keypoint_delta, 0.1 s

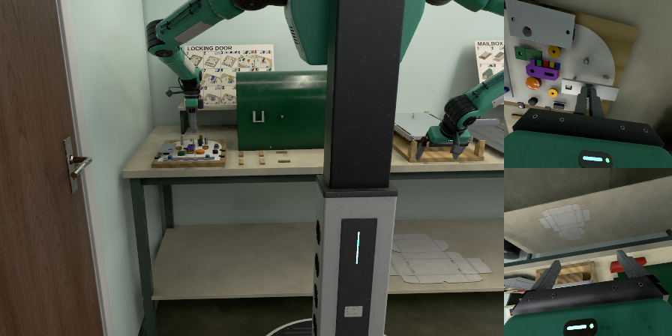R 589 438 1390, -1 81 59, -100 0 -2, 110. L -248 437 1826, 0 100 -1, -5 1 100, 5. Base. Camera 532, 0 32 95, 100 1 0

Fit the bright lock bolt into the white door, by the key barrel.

R500500500 L499500503499500497498500507 B500500500
